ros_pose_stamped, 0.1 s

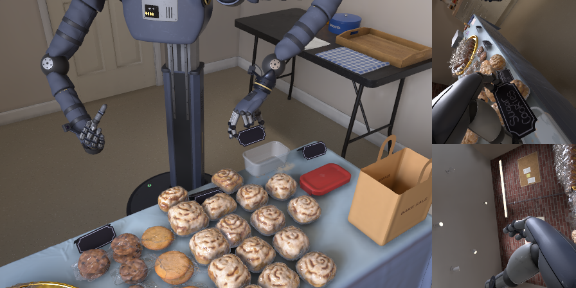R 456 -99 238, -4 50 87, 100 8 0, 92, tips 15 -7 124, 21 100 125, 4 100 125, -12 101 122, -28 100 104. L 308 335 157, 14 15 -98, -65 76 2, 90, tips 14 9 123, 23 -103 123, 5 -88 125, -10 -43 56, -22 -42 51. Camera 1399 461 835, -81 -17 -55, -21 98 1
right_pose: {position: {x: 0.4563, y: -0.0985, z: 0.2377}, orientation: {x: -0.176, y: -0.189, z: -0.655, w: 0.710}}
right_gripper: {position: 0.0916}
right_thumb: {thumb_x: 0.0152, thumb_y: -0.0067, thumb_z: 0.1241}
right_index: {index_x: 0.0210, index_y: 0.0997, index_z: 0.1254}
right_middle: {middle_x: 0.0040, middle_y: 0.1002, middle_z: 0.1253}
right_ring: {ring_x: -0.0125, ring_y: 0.1006, ring_z: 0.1216}
right_little: {little_x: -0.0281, little_y: 0.1005, little_z: 0.1043}
left_pose: {position: {x: 0.3084, y: 0.3354, z: 0.1566}, orientation: {x: -0.346, y: 0.932, z: 0.047, w: 0.093}}
left_gripper: {position: 0.0898}
left_thumb: {thumb_x: 0.0140, thumb_y: 0.0093, thumb_z: 0.1232}
left_index: {index_x: 0.0230, index_y: -0.1032, index_z: 0.1231}
left_middle: {middle_x: 0.0051, middle_y: -0.0879, middle_z: 0.1254}
left_ring: {ring_x: -0.0098, ring_y: -0.0428, ring_z: 0.0556}
left_little: {little_x: -0.0218, little_y: -0.0417, little_z: 0.0509}

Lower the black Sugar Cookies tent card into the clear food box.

right_pose: {position: {x: 0.4563, y: -0.0983, z: 0.2377}, orientation: {x: -0.176, y: -0.189, z: -0.655, w: 0.710}}
right_gripper: {position: 0.0923}
right_thumb: {thumb_x: 0.0151, thumb_y: -0.0062, thumb_z: 0.1244}
right_index: {index_x: 0.0211, index_y: 0.1006, index_z: 0.1252}
right_middle: {middle_x: 0.0040, middle_y: 0.1000, middle_z: 0.1253}
right_ring: {ring_x: -0.0125, ring_y: 0.1004, ring_z: 0.1216}
right_little: {little_x: -0.0281, little_y: 0.1009, little_z: 0.1042}
left_pose: {position: {x: 0.2758, y: 0.3633, z: 0.1394}, orientation: {x: -0.346, y: 0.933, z: 0.051, w: 0.089}}
left_gripper: {position: 0.0749}
left_thumb: {thumb_x: 0.0140, thumb_y: -0.0013, thumb_z: 0.1252}
left_index: {index_x: 0.0234, index_y: -0.0967, index_z: 0.1245}
left_middle: {middle_x: 0.0045, middle_y: -0.0844, middle_z: 0.1253}
left_ring: {ring_x: -0.0100, ring_y: -0.0422, ring_z: 0.0561}
left_little: {little_x: -0.0212, little_y: -0.0412, little_z: 0.0513}
